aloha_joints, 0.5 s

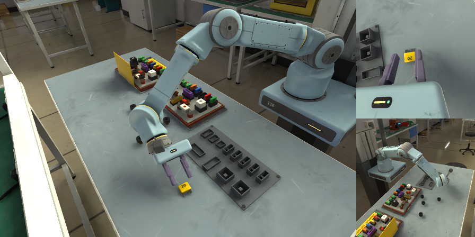R joints 21 67 19 68 27 75 36, 716 35 42, 11 85 -52, 99 -13 0, 36. Torso joints 491. Base. Camera 871 320 533, -41 -64 -65, -81 58 -6
[0.360, 1.167, 0.324, 1.183, 0.473, 1.301, 0.621, 0.50, 0.491, 0.000, 0.000, 0.000]

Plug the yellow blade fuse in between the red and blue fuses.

[0.367, 1.194, 0.330, 1.191, 0.486, 1.276, 0.592, 0.50, 0.491, 0.000, 0.000, 0.000]
